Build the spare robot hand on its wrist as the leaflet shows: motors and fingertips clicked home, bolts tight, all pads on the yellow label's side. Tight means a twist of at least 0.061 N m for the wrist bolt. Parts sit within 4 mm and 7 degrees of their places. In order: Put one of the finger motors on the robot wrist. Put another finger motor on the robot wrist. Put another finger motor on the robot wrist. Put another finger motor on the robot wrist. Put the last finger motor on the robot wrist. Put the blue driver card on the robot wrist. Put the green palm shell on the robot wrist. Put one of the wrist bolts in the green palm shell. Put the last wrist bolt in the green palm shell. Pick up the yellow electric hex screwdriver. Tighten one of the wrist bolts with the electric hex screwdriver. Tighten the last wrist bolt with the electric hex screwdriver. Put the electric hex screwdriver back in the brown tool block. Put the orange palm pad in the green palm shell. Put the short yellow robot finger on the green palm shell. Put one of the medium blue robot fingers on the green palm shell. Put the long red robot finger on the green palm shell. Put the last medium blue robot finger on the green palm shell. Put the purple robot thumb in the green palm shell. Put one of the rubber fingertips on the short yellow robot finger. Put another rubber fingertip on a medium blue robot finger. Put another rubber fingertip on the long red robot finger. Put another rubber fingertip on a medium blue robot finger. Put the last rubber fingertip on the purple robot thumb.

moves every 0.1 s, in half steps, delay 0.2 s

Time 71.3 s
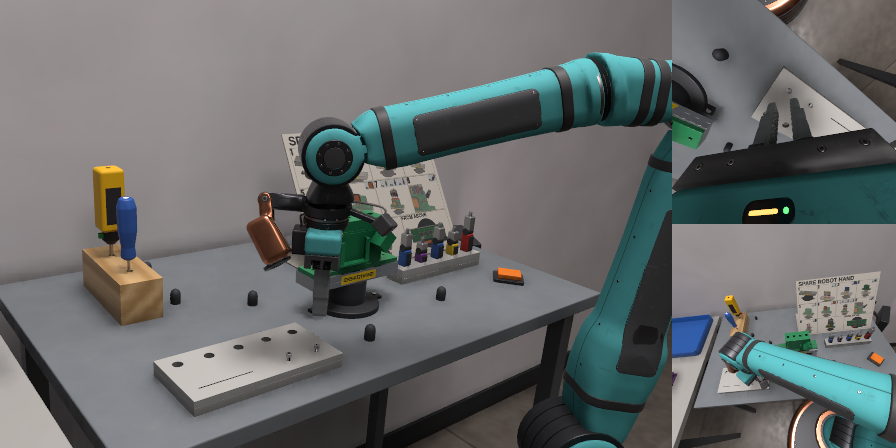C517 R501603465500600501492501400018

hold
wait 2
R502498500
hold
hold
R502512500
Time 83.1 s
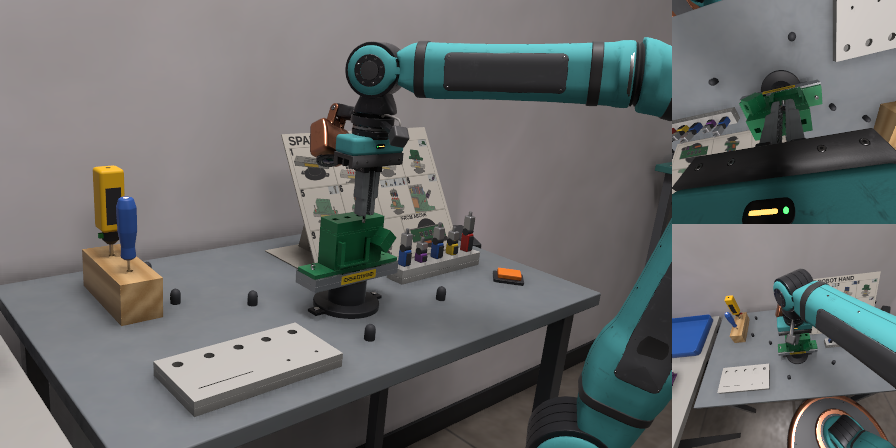C517 R519572514499600499423499437007

R543520587
R529556557
R516588530
R507604511
R502604504
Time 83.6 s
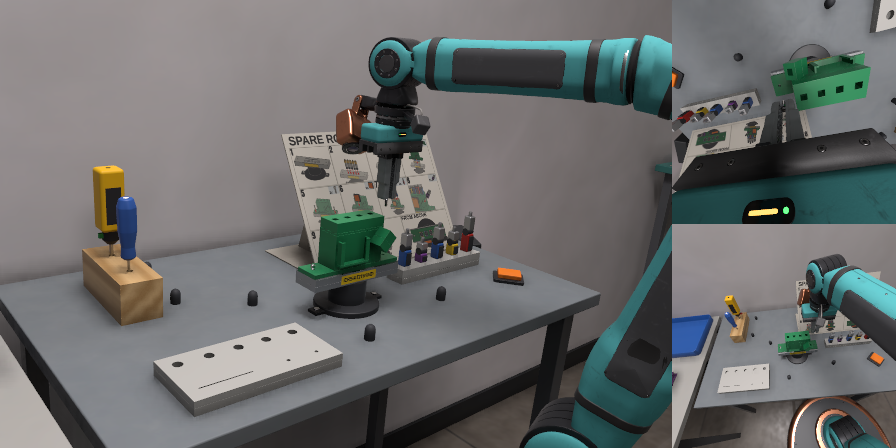C517 R529575533500600499423499437007

R502582500
R502556498
R502528498
hold
hold
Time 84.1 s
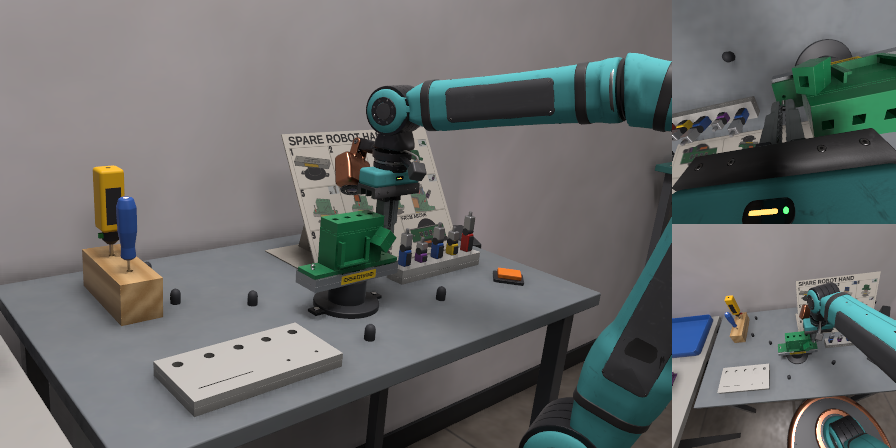C517 R529593534500600500423500437007

hold
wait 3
R500500498498500502500
R500502498497500504500
R500504498
R502506500
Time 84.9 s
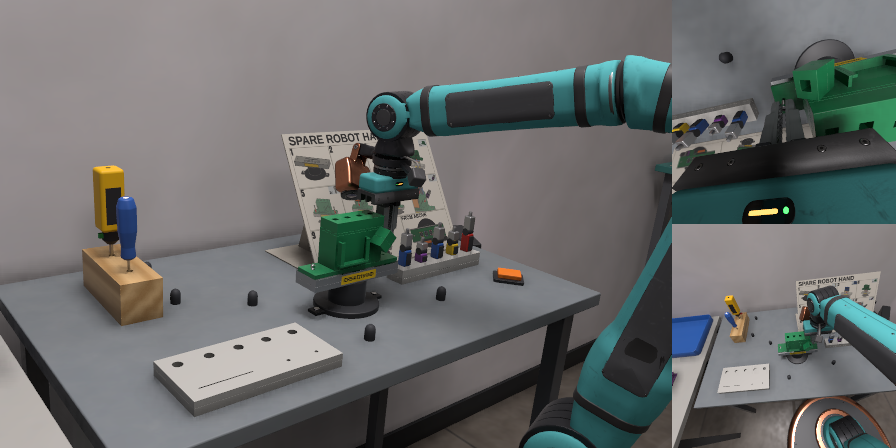C517 R529594534499600499423499437007

R502510500
R502512498
R502514498
R500514498500500502500
R500514500
